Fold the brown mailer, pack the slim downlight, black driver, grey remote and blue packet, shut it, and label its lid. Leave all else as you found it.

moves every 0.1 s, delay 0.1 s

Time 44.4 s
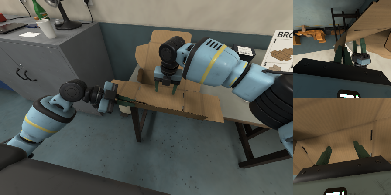C549 R523602344501600505597500475070e574548284 L487593319590544507510464593005e389602265 E511549

hold
R500501500
R500505500
R500510500
R500513500e500502500
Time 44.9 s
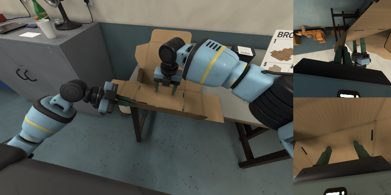C549 R523604344501600505597500475070e574549284 L487593319590544507510464593005e389602265 E511549

R500512500e500502500 L499501501500499500530
R500508500
hold
hold
hold
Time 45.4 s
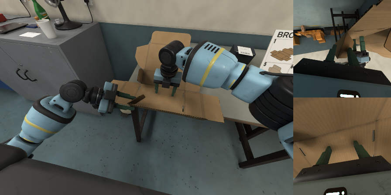C549 R523606344501600505597500475070e574549284 L487593319590544508509463593035e388602265 E511549

hold
L498500501
L487495504
R500507500 L475490507
R500501500 L469488508
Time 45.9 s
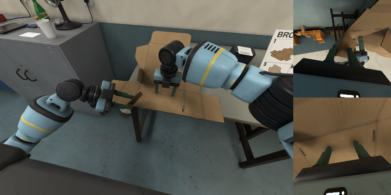C549 R523606344501600505597500475070e574549284 L481591321590544508509463593036e385600264 E511549

R502494500500500500460 L471486510499500501500
R511488496500500500460 L486475518498500504500
R522486492500500500460 L503465526498500509500
R528488491499502501460 L517466529496500516500e535478558
R528490491498506502464 L526473527494500521540e551476562
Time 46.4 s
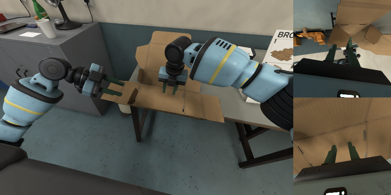C549 R531600341501600505596501474022e583547282 L477578331583555506514469594035e389590279 E511549

R526490490496516506500 L535483523493500523540e556468559
R525489488494525511500 L542492520493499525540
R525488488493530514500 L545504516494499525540
R525488490493531514500e533503483 L543516512494499525500
R524489492492531513500e531503481 L534532505494499523500
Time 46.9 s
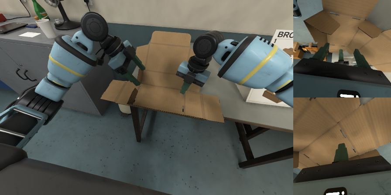C549 R544594335482598499574513434000e599548274 L498576341551586497522491597089e419572304 E511549

R524489496492531513500e528505481 L524544500495500520500
R524491505493531514500e522505485 L520551497497500512500
R523494514493531514500 L519550496
R522496520493531513500 L514538497
R520497523493531513500 L508523498
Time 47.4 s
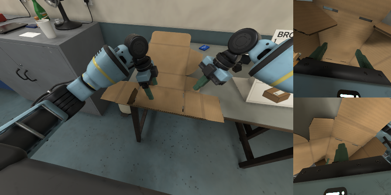C549 R557590339458591503522513403000e610551267 L509600340533594492523500597089e432576304 E511549

R521496524493531514500 L506515499
R521497524493531514500 L505514498500500500500
R521497525493531513500 L503509499
R521499526493531513500e503504497
R518507526493531513500e503506496
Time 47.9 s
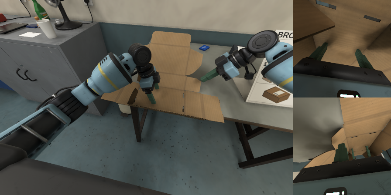C549 R569589352443580521463498407000e612554265 L511603340533594493523499597089e433578303 E511549

R513515525493530513500e501510498
R506522522495522509500
R500525517498512505500
R491523506500505502500
R484521496
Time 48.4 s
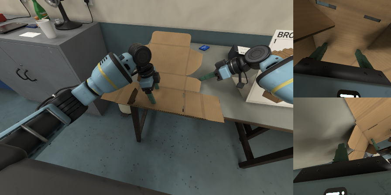C549 R571599361442573535435484426000e610560266 L511603340533594493523499597089e433578303 E511549

R487513494
R494505497
hold
hold
R488498491495500503524
R480492485491501507540
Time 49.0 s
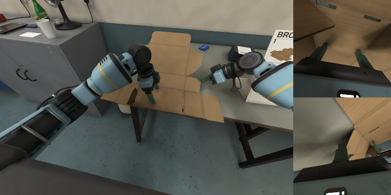C549 R568601360442573536434484426000e611561264 L511603340533594493523499597089e433578303 E511549

R473491486492499513540
R468497492495495517540
R462503500499493522537
R455505505501491525515
R463503509502492518500
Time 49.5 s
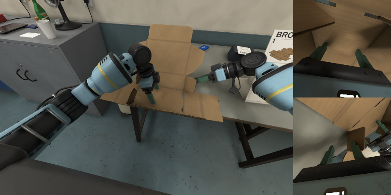C549 R555596356420554527447459426065e606569266 L511603340533594493523499597089e433578303 E511549

R469502509501493508464
R480504509
R491505506500499500460
R495502497501500500469e505501497
R496499489e517503489
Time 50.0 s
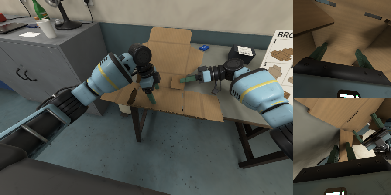C549 R545598359412544520459454421016e597570271 L511603340533594493523499597089e433578303 E511549

R497502491
R498505496499501499522
hold
hold
hold
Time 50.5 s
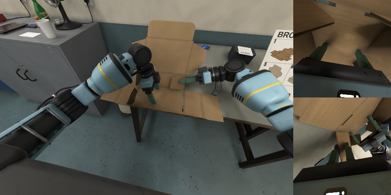C549 R543597356412543520460454421033e601571269 L511603340533594493523499597089e433578303 E511549

R503500501
R512495499
R522490496
R527487495
R526488492501499499465
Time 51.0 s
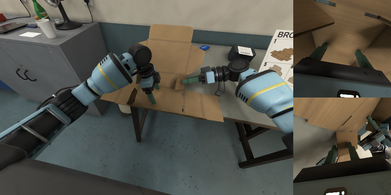C549 R550594355413544521459454421035e605569267 L511603340533594493523499597089e433578303 E511549

R519489477507496497500
R513490459513492494500
R510492449516489492500e540500459
R508492446518488491500e537496457
R503495444518488491500e533495456
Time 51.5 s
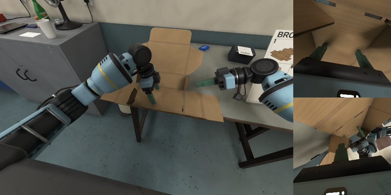C549 R558588337415549519465475410000e623569249 L511603340533594493523499597089e433578303 E511549

R500497444518488491500
R499500443518487491500
R498501444517487491500
R496507446513491494500
R493515449507495497500
